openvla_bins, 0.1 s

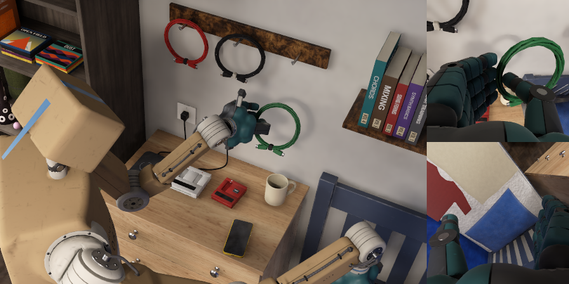R 338 429 1465, -4 74 67, -31 -65 70, 156, tips 0 -96 181, 43 93 184, 14 93 184, -14 93 184, -43 93 184. L 129 -67 1783, 48 -14 87, 85 32 -42, 8, tips 0 22 180, 43 -12 183, 14 -12 183, -14 -12 183, -43 -11 183. Camera 1542, 4 -74 -67

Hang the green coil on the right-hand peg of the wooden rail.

128 128 128 128 128 128 255 128 128 128 128 128 128 128 128 128 128 128 128 128 128 128 130 112 121 141 133 124 0 128 128 128 128 128 128 128 128 128 128 128 128 128 128 128
